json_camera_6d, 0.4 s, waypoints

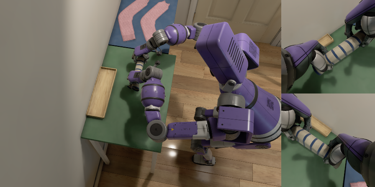R 1 -187 1577, 1 53 85, -100 -5 4, 23, tips 15 27 124, 24 65 125, 6 65 125, -10 40 64. L -22 -72 1522, 5 34 94, 95 26 -14, 23, tips 15 -27 124, 24 -66 125, 6 -64 125, -10 -40 65. Base. Camera 1402, -2 -43 -90
{"right": {"position": [0.001, -0.187, 1.577], "rotation": [-0.061, 0.849, -0.525, -0.998, -0.047, 0.041], "gripper": 0.023, "thumb": [0.015, 0.027, 0.124], "index": [0.024, 0.065, 0.125], "middle": [0.006, 0.065, 0.125], "ring": [-0.010, 0.040, 0.064]}, "left": {"position": [-0.022, -0.072, 1.522], "rotation": [0.294, -0.902, 0.315, 0.955, 0.261, -0.143], "gripper": 0.023, "thumb": [0.015, -0.027, 0.124], "index": [0.024, -0.066, 0.125], "middle": [0.006, -0.064, 0.125], "ring": [-0.010, -0.040, 0.065]}, "base": [0.000, 0.000, 0.000]}

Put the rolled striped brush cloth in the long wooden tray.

{"right": {"position": [-0.053, -0.141, 1.551], "rotation": [-0.062, 0.850, -0.522, -0.998, -0.040, 0.054], "gripper": 0.022, "thumb": [0.015, 0.029, 0.124], "index": [0.023, 0.063, 0.125], "middle": [0.006, 0.066, 0.125], "ring": [-0.010, 0.040, 0.065]}, "left": {"position": [-0.075, -0.025, 1.496], "rotation": [0.292, -0.903, 0.316, 0.954, 0.253, -0.160], "gripper": 0.021, "thumb": [0.015, -0.028, 0.124], "index": [0.024, -0.065, 0.125], "middle": [0.006, -0.065, 0.125], "ring": [-0.010, -0.040, 0.064]}, "base": [0.000, 0.000, 0.000]}
